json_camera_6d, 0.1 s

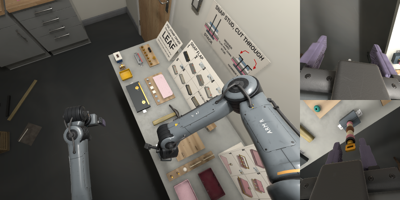R 75 276 788, 0 36 93, 0 93 -36, 38. L -300 136 783, 0 36 93, 99 -16 6, 94. Base. Camera 1043, 0 -36 -93
{"right": {"position": [0.075, 0.276, 0.788], "rotation": [1.000, 0.001, -0.002, -0.002, 0.932, -0.363], "gripper": 0.038}, "left": {"position": [-0.300, 0.136, 0.783], "rotation": [-0.168, -0.919, 0.357, 0.986, -0.156, 0.061], "gripper": 0.094}, "base": [0.000, 0.000, 0.000]}

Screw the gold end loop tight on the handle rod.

{"right": {"position": [0.074, 0.276, 0.788], "rotation": [0.892, -0.421, 0.162, 0.451, 0.831, -0.324], "gripper": 0.038}, "left": {"position": [-0.300, 0.136, 0.783], "rotation": [-0.168, -0.919, 0.357, 0.986, -0.156, 0.061], "gripper": 0.094}, "base": [0.000, 0.000, 0.000]}
